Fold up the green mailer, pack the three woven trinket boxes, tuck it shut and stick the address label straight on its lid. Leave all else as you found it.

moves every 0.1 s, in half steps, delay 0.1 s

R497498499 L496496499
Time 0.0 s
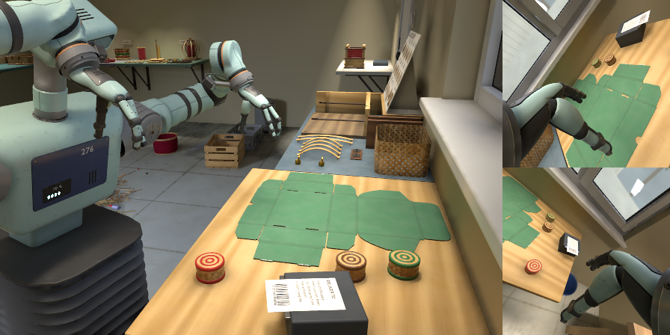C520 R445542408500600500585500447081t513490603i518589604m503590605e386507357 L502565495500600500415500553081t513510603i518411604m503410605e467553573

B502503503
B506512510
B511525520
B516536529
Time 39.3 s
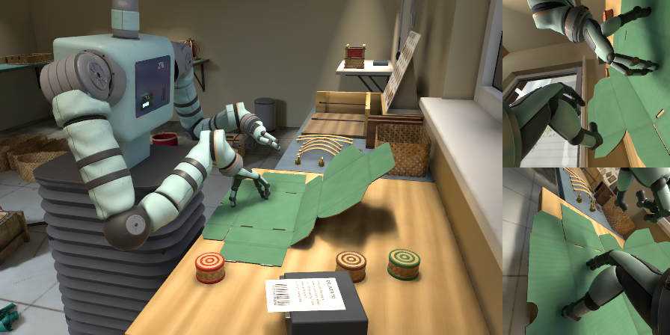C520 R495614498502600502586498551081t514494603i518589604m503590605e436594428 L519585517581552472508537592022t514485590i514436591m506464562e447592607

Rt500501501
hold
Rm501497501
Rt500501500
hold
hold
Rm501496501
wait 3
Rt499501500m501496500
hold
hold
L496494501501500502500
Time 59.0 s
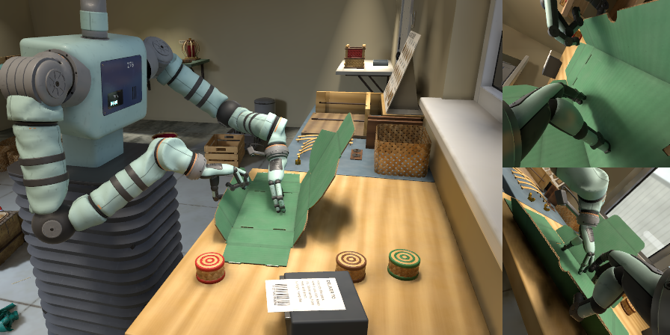C520 R487603483537593507591463518029t513511591i513568591m505537563e390602447 L517614495521598496511502599081t512508604i517413605m503414605e480574584

R514494491499502503500t499501500e519498488
R532492482499504504500t500506499i500494499m500500499e544492473 Lm501501501
R543494478501510502500t500512498i501489497m500500497e543494484 Li504504501
R546498479501518496500t500518496i503484495e531498499 Lt504495502
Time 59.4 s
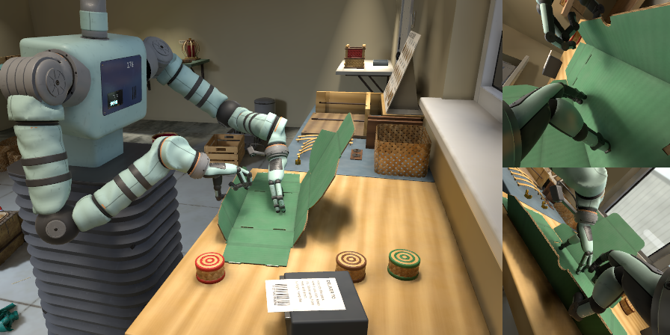C520 R490603482535593507592464516028t515511591i513567591m505537562e394601444 L517614496521598496511502599081t512508604i518413605m503414605e480574584

R544504480499524490500t500515497i502490497m500500497e523498499 Li503504501
R542510480500526487500t498498501i499506503m500500502e514500506
R538518482500524487500t499492502e509500508 Li503505501
R536524482498520488500t498490502e507502510 Lm502501500
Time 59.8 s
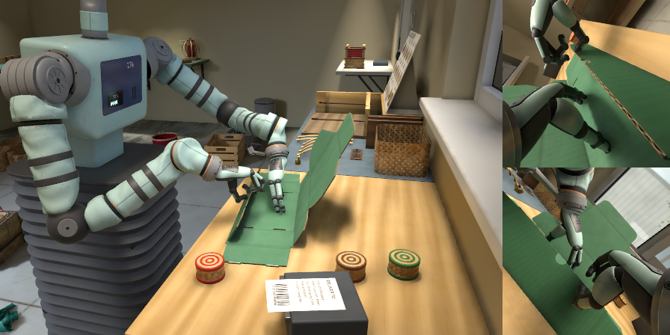C520 R500604477541591501591459501011t515523589i515555589m505537559e399601445 L517614495521598495511502599081t512508604i518413605m503414606e480574584

R525520486499514492500t498492501e503502510
Lt505494501i503506502
hold
hold
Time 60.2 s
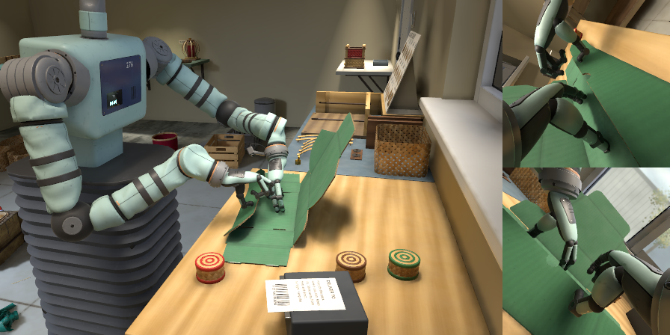C520 R504606475547588496588453491023t515514590i514563592m505537562e401601447 L516614496521598495511502599081t511507604i518413604m504414605e479575584

Li502507502m501502500
Rt498497502 Lt507494502
Li502508502
Lt507494501
R492502501499490503500 Lt508494501m500501500
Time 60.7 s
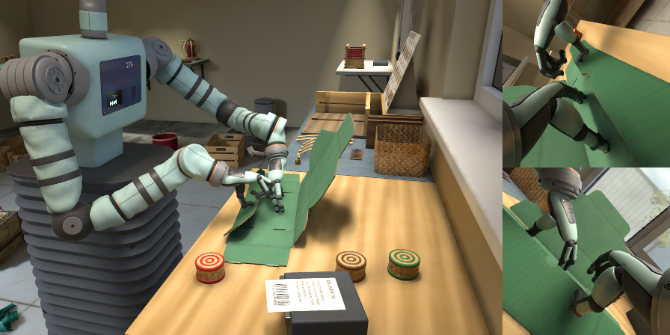C520 R504606475546589496588454491023t515514590i514563592m505537562e401601447 L516614496521598496512502599081t511507604i518413605m504414605e480574584

R469486510498474507500 Lt508495500m500501500
R450478516499466511500t498498501 Li502509502
R437478514499466517500t498500500 Lm499500500
R430478497499468517500 Lt507495501
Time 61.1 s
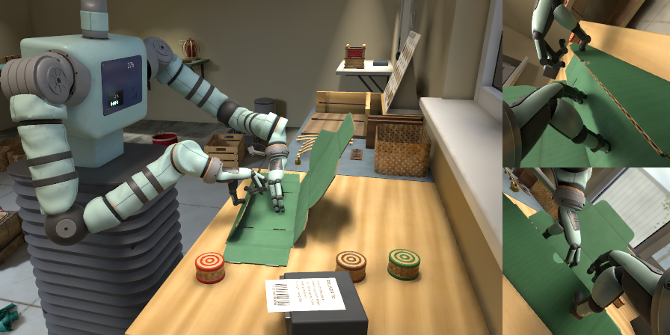C520 R498603477542591502591458505026t513512591i514563592m505537562e399600441 L517614496521598496512502599081t512508603i519413605m504415605e480574584

R423474476498470513500t499502499e468472420
R429476455497470511500t501502500e461458403 Li501510503m500499500
R440482437499472509500t501502500e456444394 Li501510503
R454492422499474509500e452428394 Li500511503
